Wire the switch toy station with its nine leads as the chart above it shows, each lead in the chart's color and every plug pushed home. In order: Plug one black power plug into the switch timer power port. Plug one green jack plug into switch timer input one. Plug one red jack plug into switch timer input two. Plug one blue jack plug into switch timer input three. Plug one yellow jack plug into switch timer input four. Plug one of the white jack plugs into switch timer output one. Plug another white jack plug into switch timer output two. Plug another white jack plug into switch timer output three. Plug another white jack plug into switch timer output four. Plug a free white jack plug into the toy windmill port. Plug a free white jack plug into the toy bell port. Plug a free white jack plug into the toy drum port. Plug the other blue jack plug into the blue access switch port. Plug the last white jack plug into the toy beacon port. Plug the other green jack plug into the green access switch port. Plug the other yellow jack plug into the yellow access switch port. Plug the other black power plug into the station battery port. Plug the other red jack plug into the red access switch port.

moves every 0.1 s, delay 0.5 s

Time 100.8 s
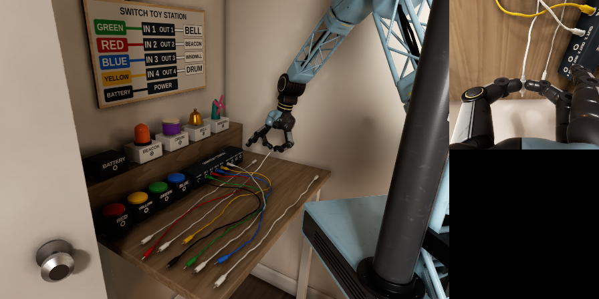C521 R550608531480598509410478538003t500484659i530598675m500511661r470594676e601462448

R489502497500481502500
R488502497500481502500
R488504496499480502500
R487503496499480502500
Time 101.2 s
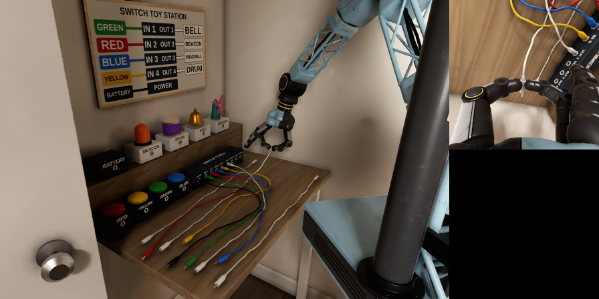C521 R548608531475597504405475516003t500484659i530598675m500511661r470594676e606464451

R485504496499481502500
R485504496500481502500
R485505496499481502500
R485505496499481502500
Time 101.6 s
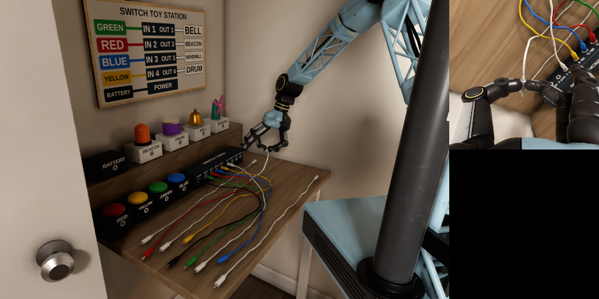C521 R543609529472596496405472486003t500484659i530598675m500511661r470594676e611470456

R484506496499481502500
R484506496499481502500
R484507496499481501500
R482508497499481501500
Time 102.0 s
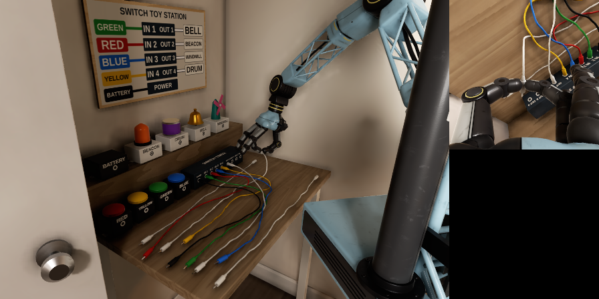C521 R538610528472595488412469463003t500484659i530598675m500511661r470594676e612474461

R480511498499481501500
R479516501498483501500
R482520504499489501500
R485521506500495500500
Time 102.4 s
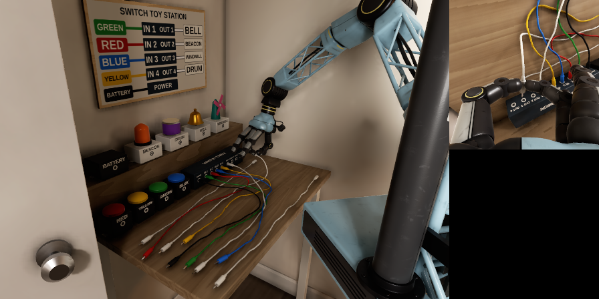C521 R530613526474594478428466439003t500484659i530598675m500511661r470594676e611483468

R491516506
R493510504500500500500
R497504502
hold
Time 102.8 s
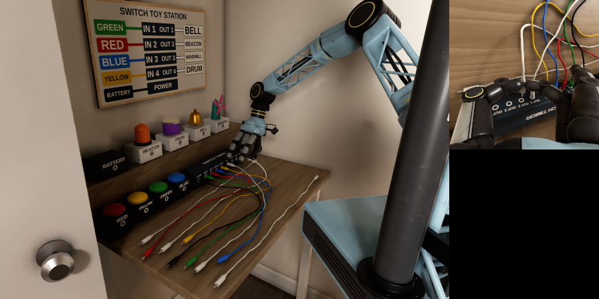C521 R522619526479593471445464425003t500484659i530598675m500511661r470594676e605493475

hold
Ri500505497r500505498
Ri500520487r500518490
Ri500522485r500523486
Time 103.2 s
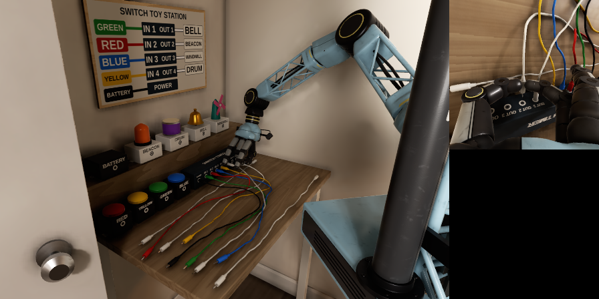C521 R520624528479593470446464424003t500484659i530598675m500511661r470594676e602498478

Ri500521484r500522485
Ri500513490r500516488
Rr500511492
hold
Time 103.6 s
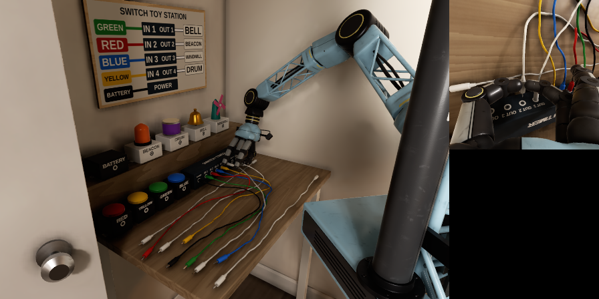C521 R520624528479593471446464424003t500484659i530600674m500511661r470597675e602498478

hold
hold
R499500501
R497500502
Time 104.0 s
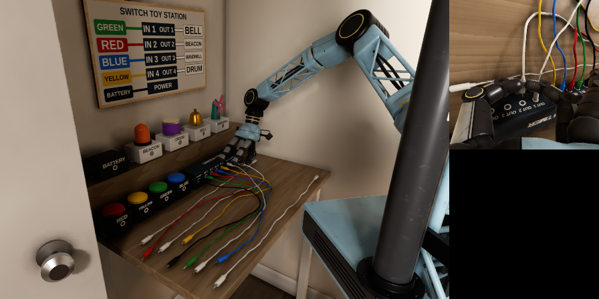C521 R519624528479593471446464424003t500484659i530626656m500511661r470624657e602498478

R495500503
R493499504
R492499505
R492499505
R493500504
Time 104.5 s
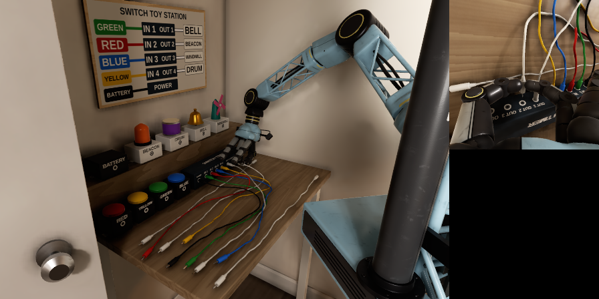C521 R519624528479593471446464424003t500484659i530626655m500511661r470625656e602498478

R494500504
R496500503
R497500502
hold
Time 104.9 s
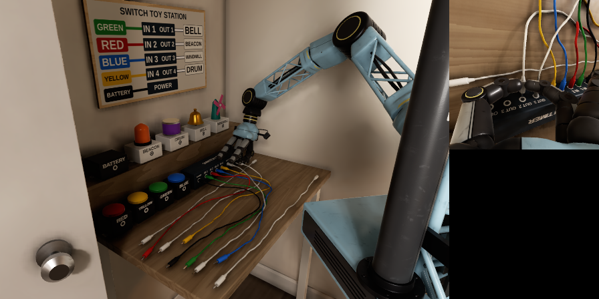C521 R517624529479593471446464424003t500484659i530626656m500511661r470625656e600500478

R499500501
hold
hold
R497499503
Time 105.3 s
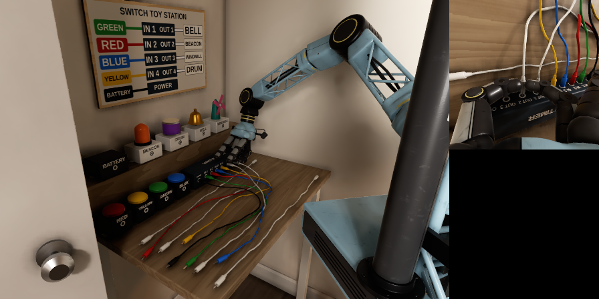C521 R515624531479593470446464424003t500484659i530626656m500511661r470625656e598501479

R494499504
R492499505
R491499506
hold
hold
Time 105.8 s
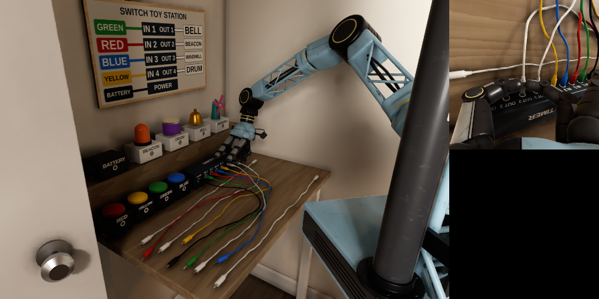C521 R514624531479593470446464424003t500484659i530626656m500511661r470625656e598502479

R497499503
R498499501
hold
R498499501
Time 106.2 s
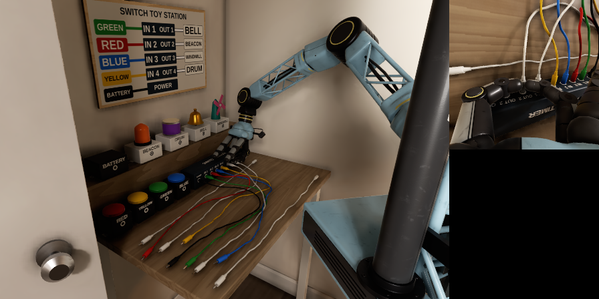C521 R513624532480593470446464424003t500485659i530626656m500511661r470625656e596503480

hold
hold
R499499501t500513492m500479487
R500499500t500499500m500499500r500501500
Rm500501500
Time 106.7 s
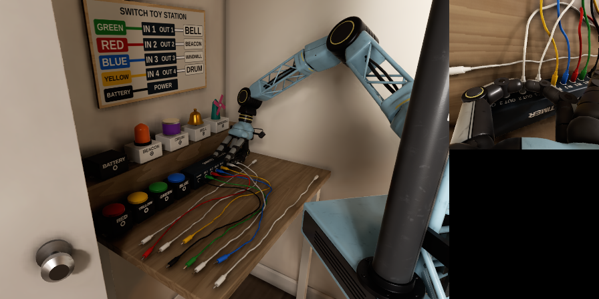C521 R513624532480593470446464424003t500485659i530626656m500511661r470625656e597503480

Rt500499500
Rt500499500
Rt500498500m500502500
Rt500494500m500505500
Rt500492499i500499501m500508499r500499501
Rt500495499
Rt500499499
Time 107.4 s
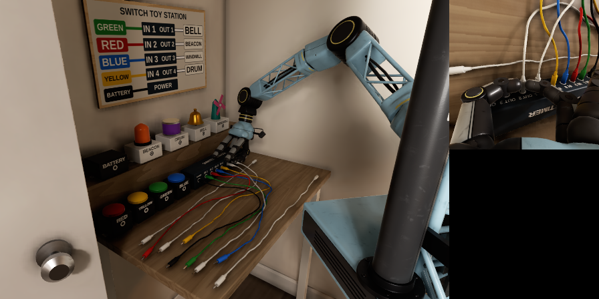C521 R513624532479593471446464424005t500483659i530626656m500512661r470626656e597502480

hold
hold
R501497500501500500500
R504494500501500499500
R509487499502501498500
